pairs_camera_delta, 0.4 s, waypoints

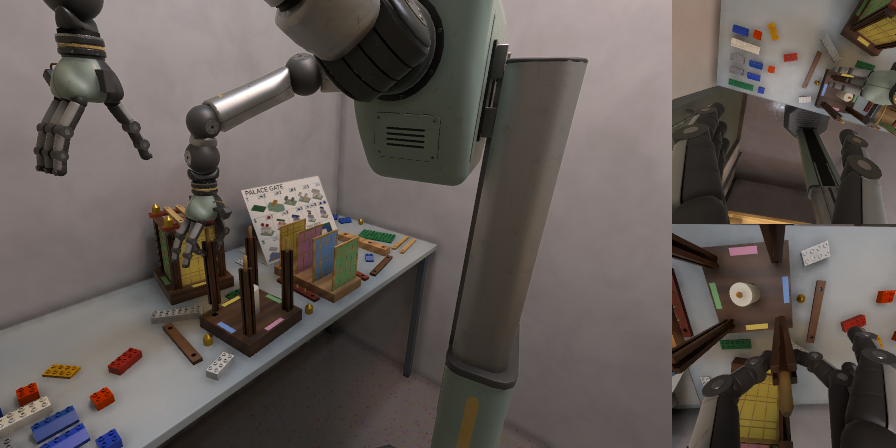R -322 65 872, -5 95 31, -57 23 -79, 15, tips 0 -18 143, 23 78 145, 0 14 145, -23 77 145. L -384 -111 566, -5 93 35, 46 -29 84, 126, tips 0 76 145, 23 -74 147, 0 -74 147, -23 -74 147. Base. Camera 604, 4 -94 -34

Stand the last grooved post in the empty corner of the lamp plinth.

R: position x=-3 y=+3 z=+3 rotation rx=-0.7 ry=-0.1 rz=-0.1 grip=-15 thumb thumb_x=+0 thumb_y=+27 thumb_z=-14 index index_x=+0 index_y=+0 index_z=+0 middle middle_x=+0 middle_y=-38 middle_z=-24 ring ring_x=+0 ring_y=+1 ring_z=+0 | L: position x=+0 y=+0 z=+0 | base forward=+0 left=+0 turn_left=+0.0
